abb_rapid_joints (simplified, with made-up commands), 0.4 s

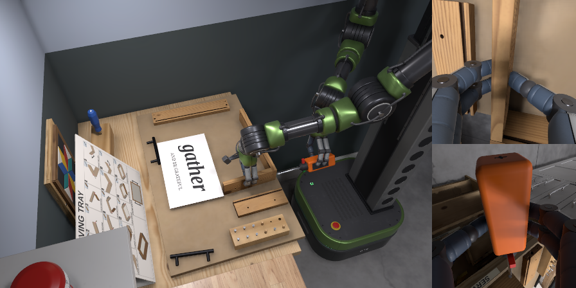R joints -46 -2 91 -9 -84 -39, 384 124 891, 18 61 -77, -4 79 61, 35, tips 0 -24 143, 12 28 147, -12 29 147. L joints -6 34 48 29 -79 91, 656 138 914, 1 20 -98, 0 -98 -20, 8, tips 0 11 142, 12 -15 147, -12 -14 147. Torso joints 784. Base. Camera 939 790 1951, -17 -62 -77, -96 29 -3
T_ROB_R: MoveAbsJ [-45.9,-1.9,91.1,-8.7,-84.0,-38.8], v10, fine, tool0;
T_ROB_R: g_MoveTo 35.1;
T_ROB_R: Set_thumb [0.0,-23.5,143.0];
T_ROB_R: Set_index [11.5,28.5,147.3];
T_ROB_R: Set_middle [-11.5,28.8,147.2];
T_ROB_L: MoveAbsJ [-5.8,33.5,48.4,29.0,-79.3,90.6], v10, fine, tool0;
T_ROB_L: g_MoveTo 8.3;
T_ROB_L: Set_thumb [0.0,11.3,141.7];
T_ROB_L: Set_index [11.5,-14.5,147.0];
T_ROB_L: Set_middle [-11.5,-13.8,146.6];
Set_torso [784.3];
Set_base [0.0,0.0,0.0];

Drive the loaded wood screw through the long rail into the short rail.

T_ROB_R: MoveAbsJ [-48.2,-4.2,93.8,-8.7,-84.6,-36.5], v60, fine, tool0;
T_ROB_R: g_MoveTo 20.2;
T_ROB_R: Set_thumb [0.0,10.0,126.8];
T_ROB_R: Set_index [11.5,-4.1,134.7];
T_ROB_R: Set_middle [-11.5,-2.9,134.6];
T_ROB_L: MoveAbsJ [-5.8,33.0,47.7,29.2,-79.1,90.5], v30, fine, tool0;
T_ROB_L: g_MoveTo 8.7;
T_ROB_L: Set_thumb [0.0,13.0,141.8];
T_ROB_L: Set_index [11.5,-16.3,147.2];
T_ROB_L: Set_middle [-11.5,-15.5,146.8];
Set_base [-0.4,0.0,0.0];
